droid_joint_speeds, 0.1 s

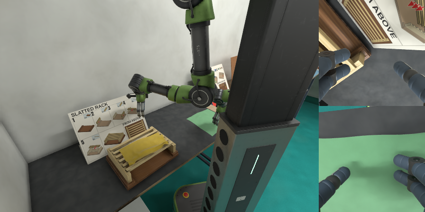R joints -39 -15 84 -40 -81 -67, 305 -127 44, 1 0 -100, -46 89 0, 57, tips 0 -38 146, 12 36 147, -12 37 147. L joints 51 -18 112 37 -77 112, 315 412 188, 1 0 -100, 97 -24 0, 57, tips 0 38 145, 12 -37 147, -12 -36 146. Torso joints 833. Base. Camera -552 447 734, 85 -14 -51, -17 -98 -2

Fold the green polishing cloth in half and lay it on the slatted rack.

[0.00, 0.00, 0.00, 0.00, 0.00, 0.00, 0.54, 0.000, 0.000, 0.000, 0.000, 0.000, 0.000, 0.000, 0.000, 0.000, 0.00, 0.00, 0.00, 0.00, 0.00, 0.00, 0.55, 0.000, 0.000, 0.000, 0.000, 0.000, 0.000, 0.000, 0.000, 0.000, 0.000, 0.002, 0.010, -0.16]
